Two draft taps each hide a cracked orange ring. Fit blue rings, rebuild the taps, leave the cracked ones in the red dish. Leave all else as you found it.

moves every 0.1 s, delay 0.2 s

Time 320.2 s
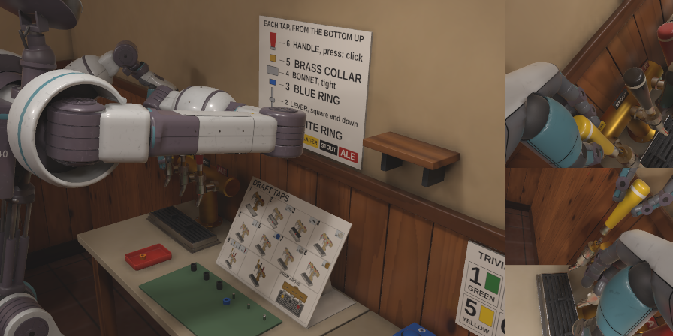C521 R423664675500600501501499600047t521525653i534591655m509591655e514606573 L420640722500600500402500482020t522466653i534425655m509426654e297639700

R501503487
hold
Lt503477493i498515494m499508497
hold
hold
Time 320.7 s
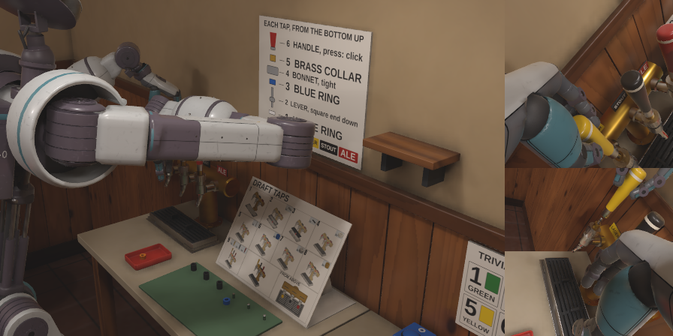C521 R424666664500600500505500600047t521525653i534591655m509591655e516608568 L420641722500600500402500481020t522465653i533425655m509425654e297639700

L500500500
L500502500t503475492i497516494m500508496
L500504500
L500505500
L500505500
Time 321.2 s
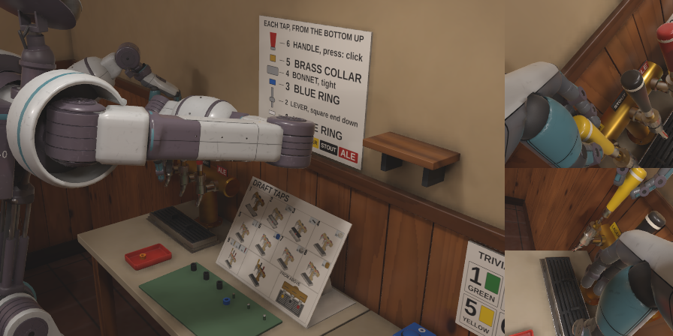C521 R424666664500600500505500600047t521525653i534591655m509591655e516608568 L420641722500600500402500481020t522465653i534425654m509426654e296640700

L500505500m499509496
L500505500t503474492
L500505500i496516494
L500505500
L500505500
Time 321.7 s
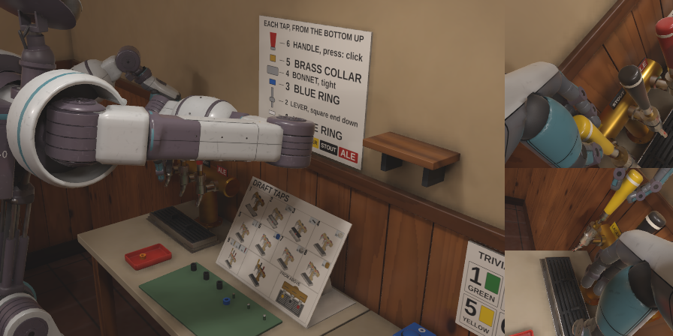C521 R424666664500600500505500600047t521525653i534591655m509591655e516607568 L420644722500600500402500481019t522465653i535425655m509426654e296641699

L500505500
L500505500
L500505500
L500506500
L500506500
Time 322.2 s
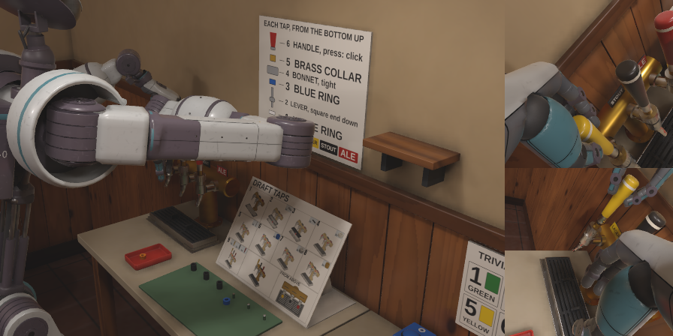C521 R424666664500600500505500600047t521525653i534591655m509591655e516607568 L420647722500600500402500481020t522465653i533425655m508426654e295642698

L500507500
L500509500500500500500
L501511501
L501512501
L501514501t503472491i498514495m500511495
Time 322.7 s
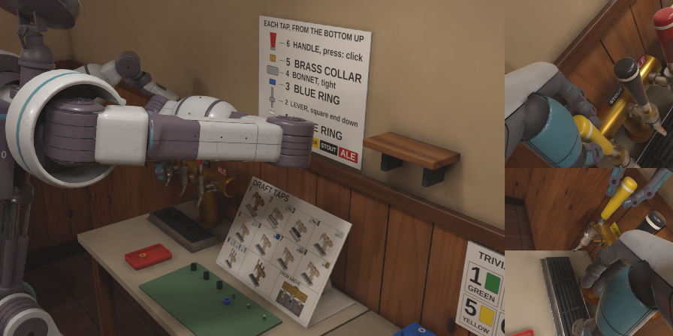C521 R424666664500600500505500600047t521525653i534591655m509591655e516607568 L420648722500600500402500481019t522465653i533425654m508426653e294642698

R501501502 L501501502500500500500t503471490
hold
L501502501
hold
hold
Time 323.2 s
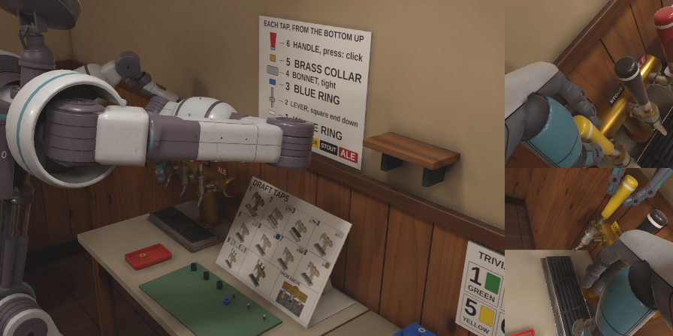C521 R424666664500600500505500600047t521525653i534591655m509591655e516608568 L420648722500600500402500481019t522466653i534425654m509426653e294642698

hold
L501500500
L501498500t502474492i498513496m499510496
Lt502477493i498512496m499509496
L501498500t501478494i498511497m499508497
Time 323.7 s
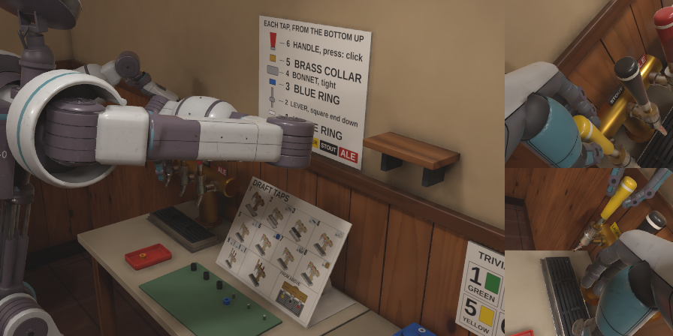C521 R424666664500600500505500600047t521525653i534591655m509591655e516608568 L420648722500600500402500481019t522465653i534425654m509426654e294642698

Lt501480495i498510497m500507497
Lt501482495i498509497
Lt501486497i498507498m500505498
L501501500t500495499i499502499m500502499
L501502500t500500499i500499500m499500500
L501503500t500500499m500499500
Lt500500499i500499500m500498500
Lt501500500i500499500
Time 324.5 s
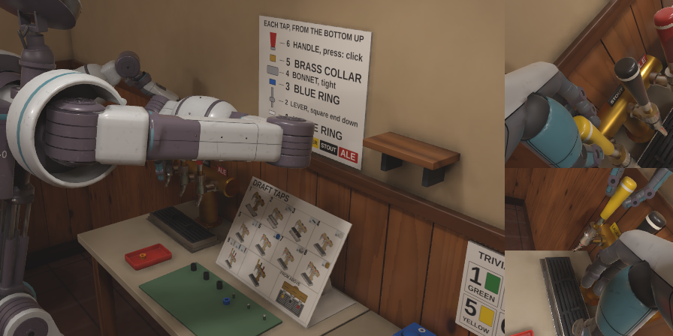C521 R424666664500600500505500600047t521525653i534591655m509591655e516608568 L420648722500600500402501481023t522468653i534424655m508425654e294642698

Lt500502500i500497500m500496500
Lt500505500i500491500m500491500
L500500500t500507500i500490500m500490500
Lt500504501
Lt500500501
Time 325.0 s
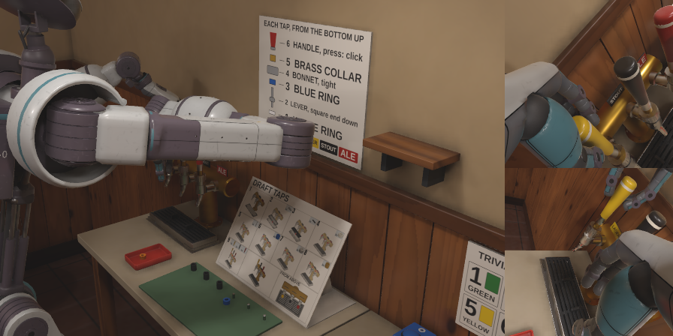C521 R424666664500600500505500600047t521525653i534591655m509591655e516608568 L420648722500600500402500481036t522473653i534417655m509417654e294642698

Lt500497500i499499500
L500499500t500498500i499498500m500498501
L500492500t500501500i500496500m500496501
L500485500
L500480500i500498500
L500480500
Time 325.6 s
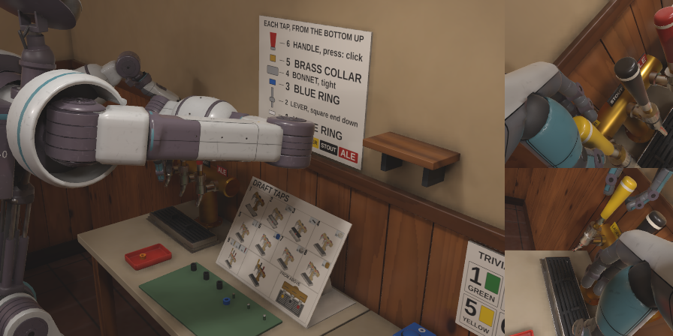C521 R424666664500600500505500600047t521525653i534591655m509591655e516608568 L420646722501600500402501481042t522473653i534411655m509411655e295641699

L500482499
L501486496i500501500
L507488488
L514490479
L525493472
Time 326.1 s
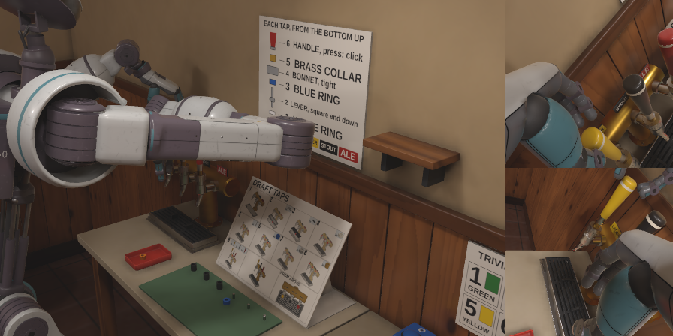C521 R424666664500600500505500600047t521525653i534591655m509591655e516608568 L421637721500600500402501481044t522474654i534410655m509410655e299638701

L534496470
L531501470
L521507472
L508510479
L500511486
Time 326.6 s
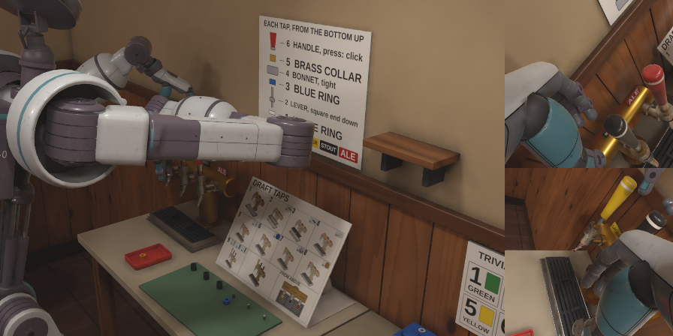C521 R424666664500600500505500600047t521525653i534591655m509591655e516608568 L434635707500600500402500481044t522474654i534410655m509410655e313642703

L498516494
L499522498t500497500i500502500m500503500
L501522500t500494500i500505500m500506500
L501519500t500491498i500504499m500504498
L500511500t499499500i500501500m500502500
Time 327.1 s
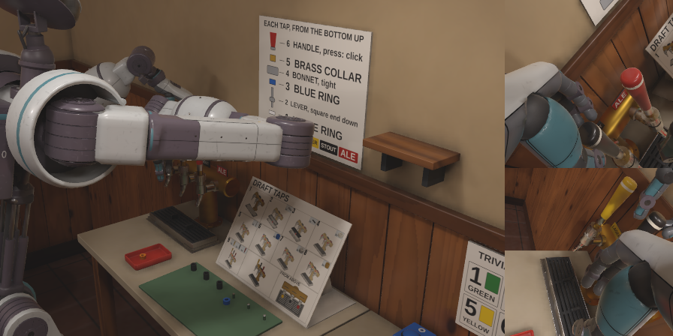C521 R424666664500600500505500600047t521525653i534591655m509591655e516608568 L435644701500600500402500481042t522473654i534411655m509411655e311646700

Lt500498500i500502500m500502500
Lt501490498i499506499m500506499
Lt502481495i499510498m500510497
Lt500501500i500500501m500501500
L501500500t499504501i501497501m500501501
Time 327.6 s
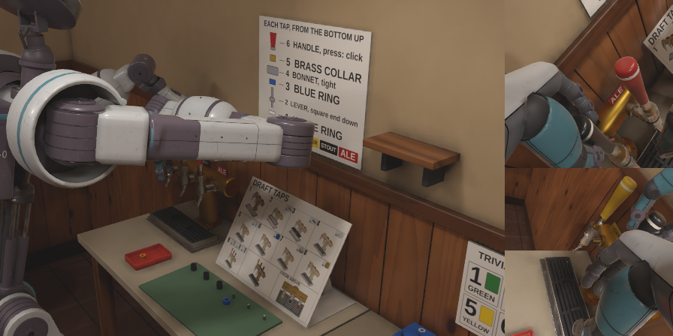C521 R424666664500600500505500600047t521525653i534591655m509591655e516608568 L435647701500600500402500481027t522465653i533418654m509418654e309647699

Lt500496500i500501500m500500501
Lt501480495i499509497m500508497
Lt503467489i498516495m499514494
Lt503467488i498514496m499513495
Li498515496m499513495
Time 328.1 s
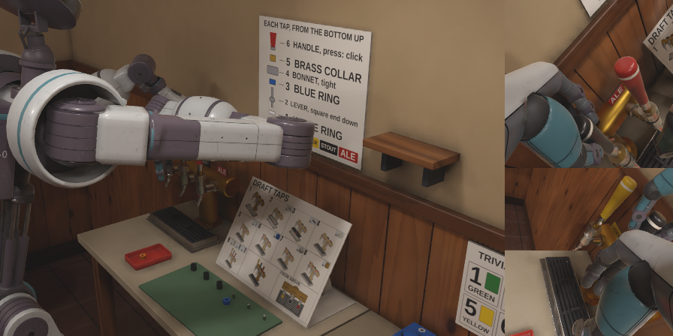C521 R424666664500600500505500600047t521525653i534591655m509591655e516608568 L435648701500600500402500481021t522463653i533421653m509423653e309647699

hold
hold
Lt504468488
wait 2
L501496501
L501493501
L501490501
L500488500
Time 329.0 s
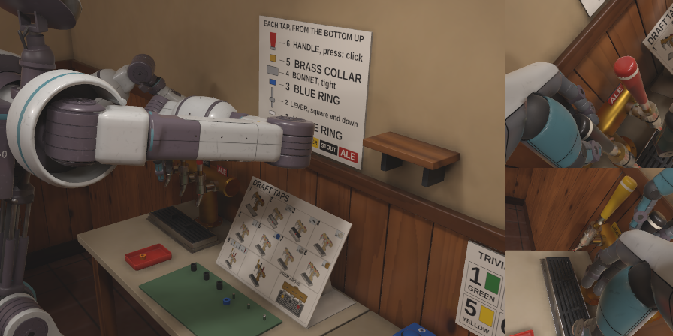C521 R424666664500600500505500600047t521525653i534591655m509591655e516608568 L435647701500600500402500481020t522462653i533421654m508423653e310647699

L500489499
L500486500
L500484500
L500485500
L500491500
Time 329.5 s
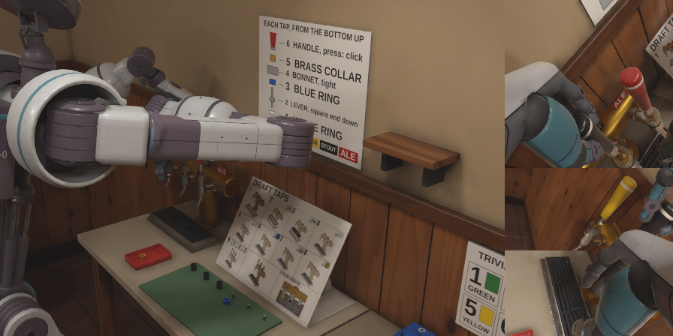C521 R424666664500600500505500600047t521525653i534591655m509591655e516608568 L435640701500600500402500481020t522462653i533421654m508423653e312644701

hold
hold
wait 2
R503496509500502500500 L492498503500501500500
R507492520499504500500 L482496507500502500500
R511487532499506500500 L469493513500502500500
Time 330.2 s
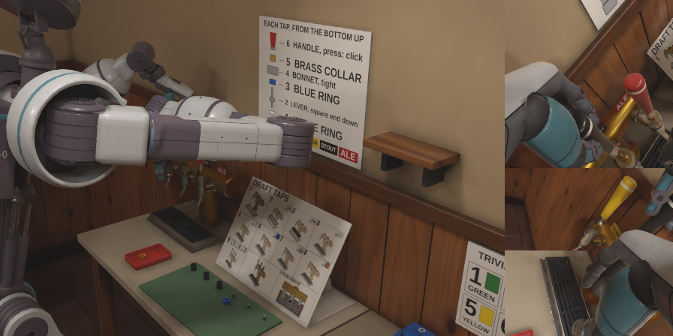C521 R424666665500600500506500600047t521525653i534591655m509591655e515608569 L435638702500600500402500481020t522462653i533421654m508423653e312643702

R513484542498507500500e491486524 L460492516499503500500
R516484547498508500500e489485527 L455491520499504500500e455486494
R517486549499507500500e488488527 L454492522500504500500
R517496546499507500500e487496526 L456497524500504501500
R514504541499506500500e486501524 L458498527500503501500
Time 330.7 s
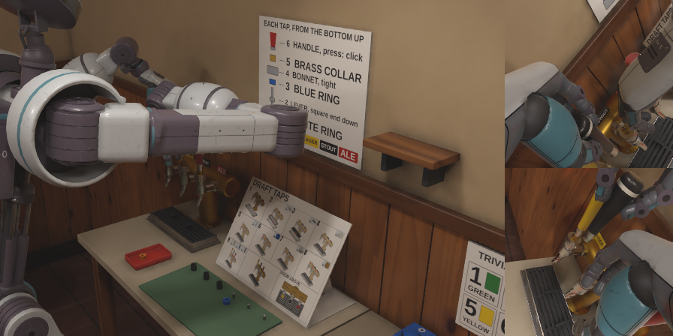C521 R431659685499600497518503598047t521525653i534591655m509591655e510602581 L416633709501600500401501487020t522462653i533421654m508423653e290636699

R509516530499506500500e488508518 L459500530499503500500
R503526518500505500500e490514513 L459502530499503500500
R500529508e494516506 L461503530500503501500
R500525502501502499500t501502501i500497500m500498500 L465502527500502501500t503469488i498516494
R501521499t501501500i500499499m500499499 L474502521
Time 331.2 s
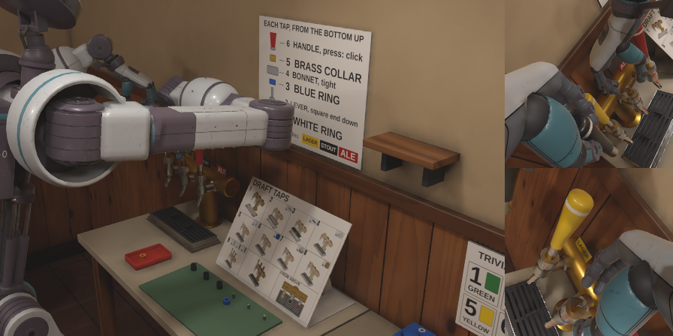C521 R435666701498600494527506596047t521525653i534591655m509591655e504606590 L394634724501600500400501493020t522462653i533421654m508423653e269627693

R500519499t501508499i500496499m500496499 L483502514500501500500
R500511500t500502500i500498500m500498500 L491501508
R500504500t500503500i500499500m500499500
Rt500511498i499495499m500495499
Rt501519495i499491498m499491497 L501499499500500501500
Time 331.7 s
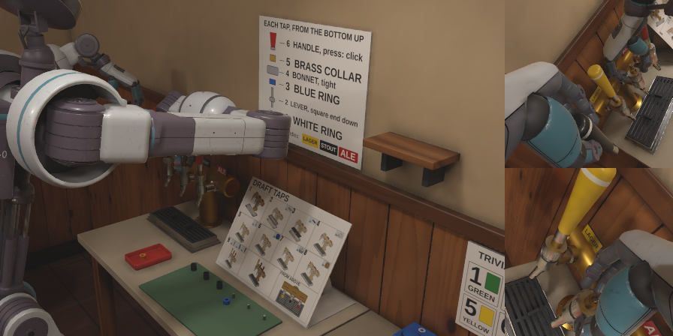C521 R435674702499600495529505596039t522529653i534588654m509588654e503610590 L383635732501600500400501495019t521462652i534421654m508423653e263624690

Rt502527492i499487497m499487496
Rt503531490i499487497m499487496 L500500500
R501500501t503529491
Rt504531490i498486497m500487496
hold
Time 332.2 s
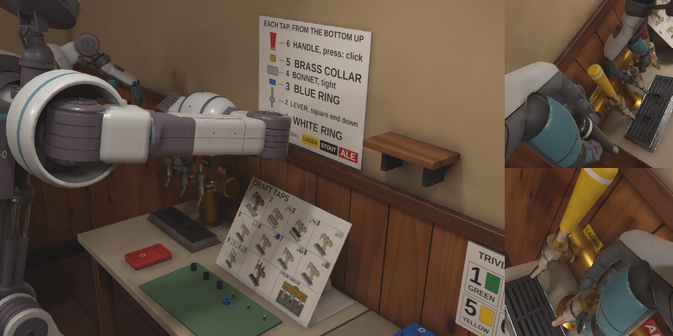C521 R435675701499600495529505596029t521534652i533583653m508583653e503610590 L383635732500600500400500495019t521462652i534421654m508423653e264624690

Rm500487495
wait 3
R501500501500495500500
R501500500500489500500
R500500500499478500500e507492491
R500500500499468500500e509485490
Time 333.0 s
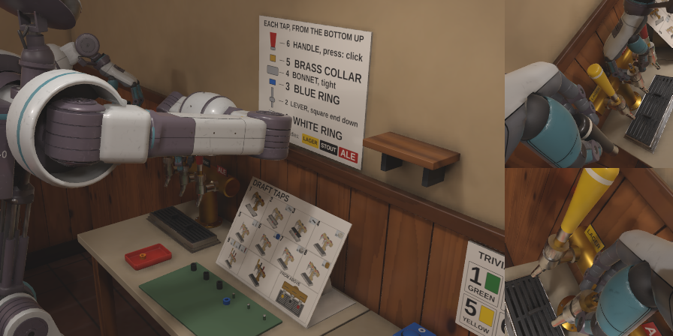C521 R435674701499600495521505598028t523534653i533583654m509582653e504610588 L383635732500600500400500495019t521462652i534421654m508423653e264624690

R500500500500464501500e508480492
R500500500500465501500
R500500500500465501500t501528490m500488496e502489499
R500501500500466501500t500525492i499488497m500490497e500492504
R499501501500467500500t500522493i499489497m500491497
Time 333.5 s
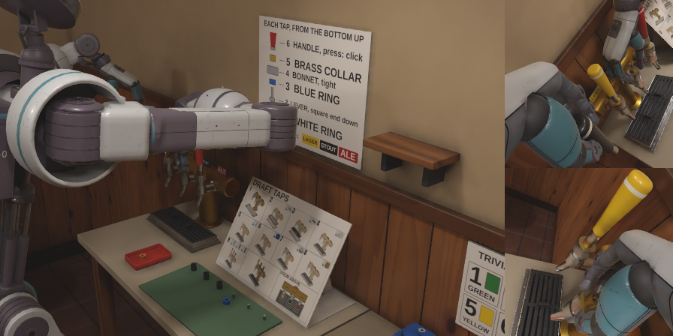C521 R435674701502600495461506592028t523535653i533583654m509583653e507602586 L383635732500600500400500495019t521462652i534421654m508423653e264624690

R499501500500467500500t499520494i499490497m500492497
R499500501499465500500t499519495i499491498e488525511
R500501501499463500500t499518495i499492498m500493498e481541515
R500501500499463500500t500517495e477538519
R500501500499464500500
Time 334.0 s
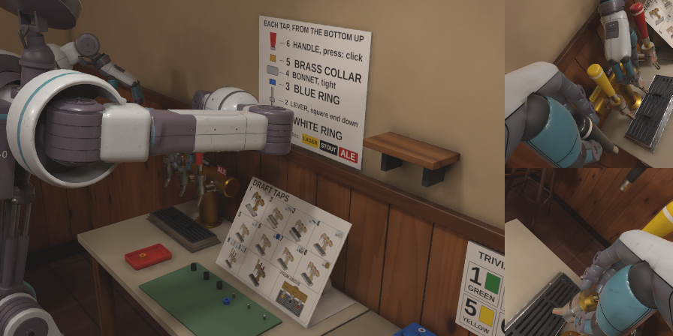C521 R435674701505600498414505551029t522534653i534583654m509583654e503611590 L383634732500600500400500495019t521462652i534421654m508423653e264624690

R496501503499470498500t500511497i499495498m500495498
R488503509498483495500t500502500i500499500m500499500
R480504516498494493500t499500500i500501500m500501500
R476504519498499495500i500502501m500503501
R475504514t499507498i500503500m500503500e485496518
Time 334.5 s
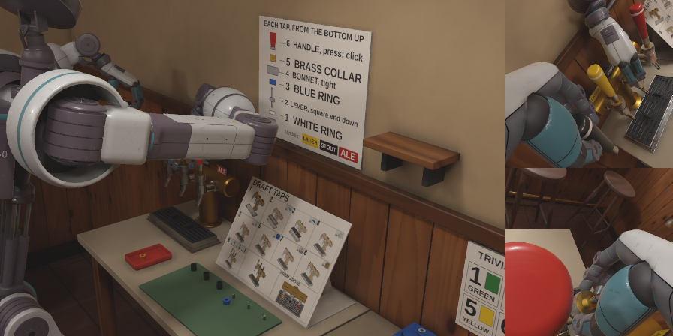C521 R433675704510600499401510511037t523525654i534582654m509582653e492615602 L384634731500600500400500495019t521462652i534421654m508423653e264624690

R476502501t503509499m500503500
R480500488t506508499i500502500
R489499479t507506500i500501500m500501500
R499499476t509503500
R509500477t509498501
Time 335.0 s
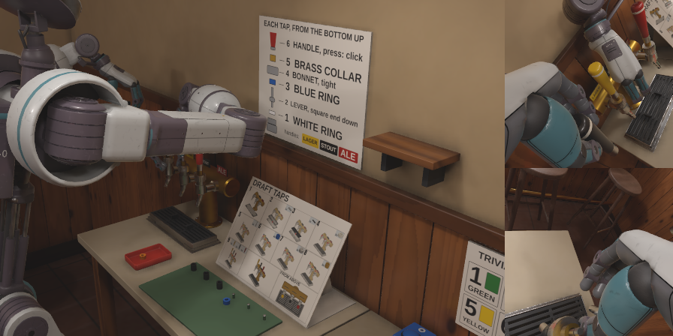C521 R422676704512599498401512510030t517535651i534585654m509586654e489615606 L382635732500600500400500495019t521462652i534421654m508423653e263624690

R516502483500501500500t507493501
R520502494t503491502e510498488
R520501504t499491502
R514499512t496491502
R507498515t493492501
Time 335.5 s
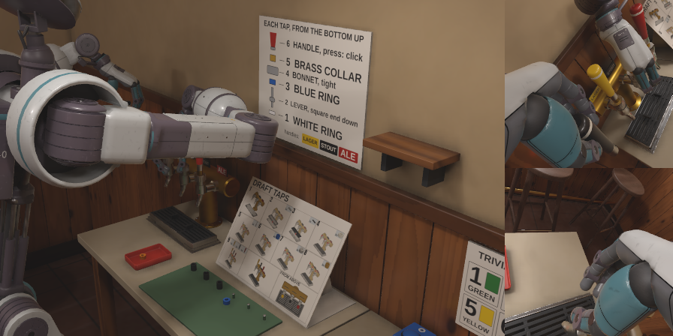C521 R429676698512599499401512511031t531535652i534586654m509586654e495615599 L383634732500600500400500495019t521462652i534421654m508423653e264624690

R502498512t491495500
hold
Rt489506499
Rt488510498
Rt489513498
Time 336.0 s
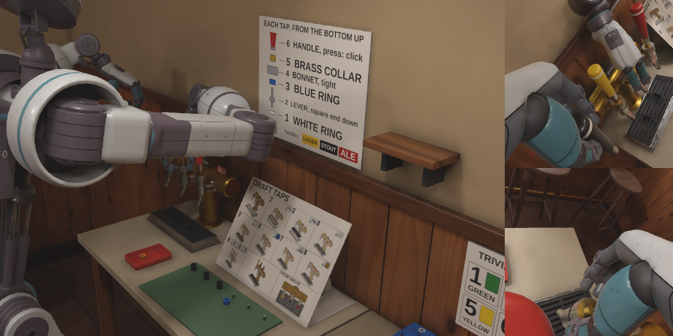C521 R432675702512599498401512511046t527520654i534586654m509586654e493614601 L383635732500600500400500495019t521462652i534421654m508423653e264624690

R497499506t492516497
R496498512t495518497
R490498516t498519497
R483499515t502519497
R479500505t506515498
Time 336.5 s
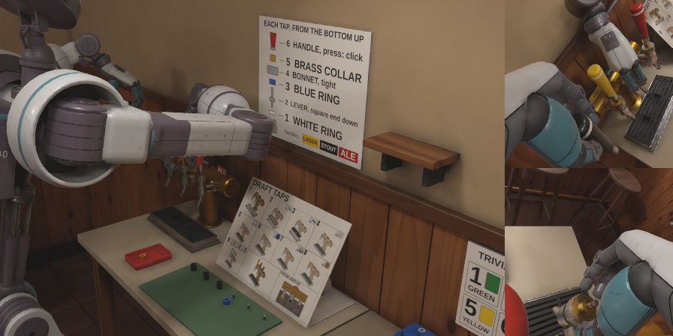C521 R431675706511599498401512511038t513527652i534586654m509586654e490614604 L383635732500600500400500495019t521462652i534421654m508423653e264624690

R479501493t507509499e500499501
R487500485t505496501
R496500481t503490502
R504500480t502488503m500501501
R511501481t502486503
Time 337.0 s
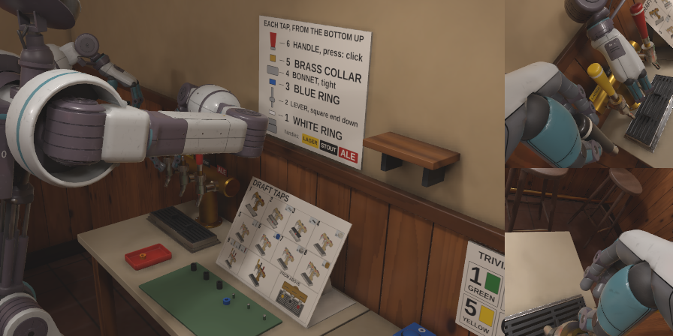C521 R422675702512599499401512511025t520541650i534586654m509586654e490614604 L383634732500600500400500495019t521462652i534421654m508423653e264624690

R518501488t502484503
R523501499t500484503
R520500509t496484503
R512499516t494487502e494496508
R504499520t492494500e490494513
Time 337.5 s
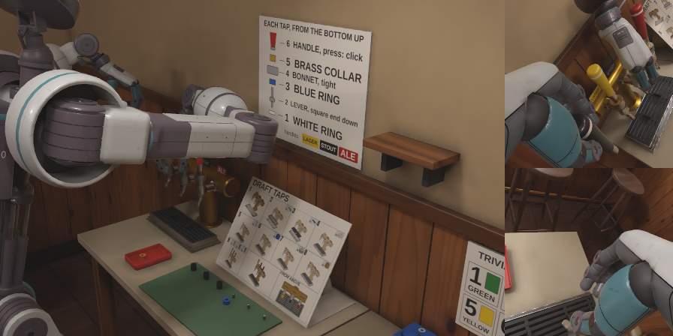C521 R430675698512599499401512511040t527526654i534586654m509587655e495615599 L383634731500600500400500495019t521462652i534421654m508423653e264624690

R499498519t493500499 Lt503470489i497517494m500513495
R492499517t493505499
R486499515t496509499
R482501506t498511499
R480502495t502513498
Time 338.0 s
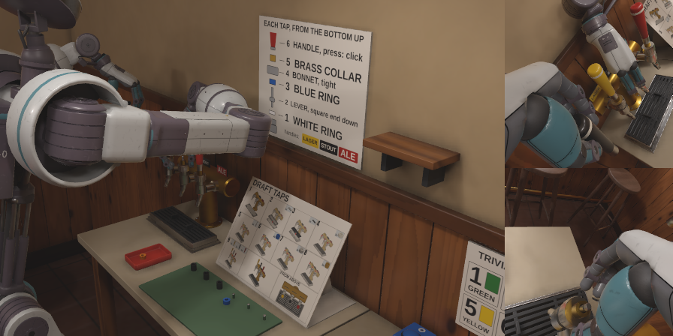C521 R429675707512599498401512511048t517518654i534586654m509587655e489614606 L383635732500600500400500495020t521462652i533421654m508423653e264624690

R484501485t505513498
R492501479t510512499e512501487
R502501476t513506500e516500483
R511501478t513499502e517501481
R519501487t510493502
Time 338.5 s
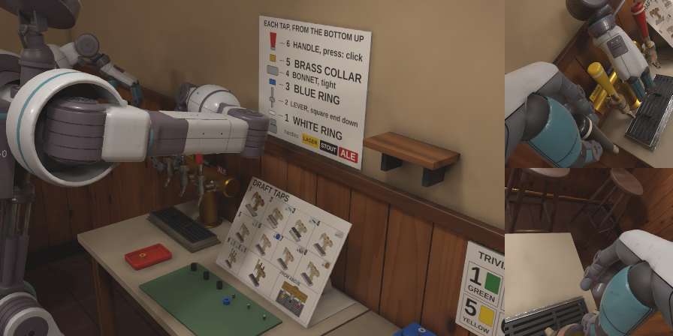C521 R422675701513599499401513510026t517540650i534586654m509587655e491614603 L382635732500600500400500495020t521462653i533421654m508423653e263624690

R523501499t505491503
R518500509t501490502
R510499516t497490502
R504498519t493491501
R501498521t488495501
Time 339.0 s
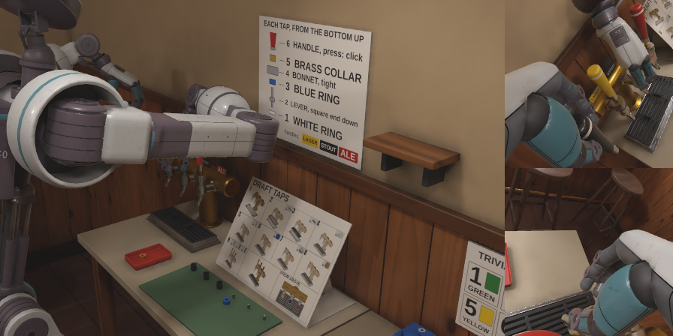C521 R431675699512599498401512511037t534529653i534586654m509587655e494614600 L383634732500600500400500495020t521462652i533421654m508423653e264624690

R493499520t487503500
R484501518t490508499
R478502507t495511499e490498510
R477502494t500511499
R485500484501506501500t503509499
